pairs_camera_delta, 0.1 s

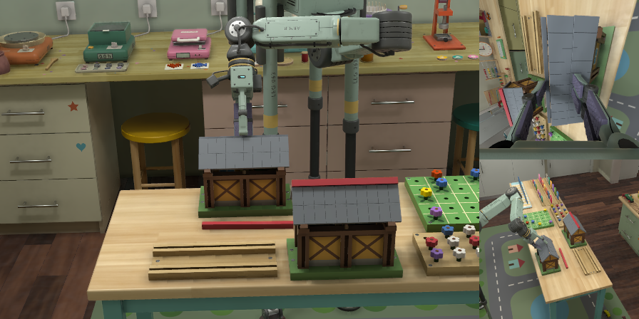R 9 -67 1734, 3 97 -23, 2 23 97, 47. Base. Camera 831, -3 -91 -41

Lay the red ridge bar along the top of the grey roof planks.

position x=-1 y=-25 z=-10 rotation rx=+0.3 ry=+0.0 rz=+0.0 grip=-11 | base forward=+0 left=+0 turn_left=+0.0
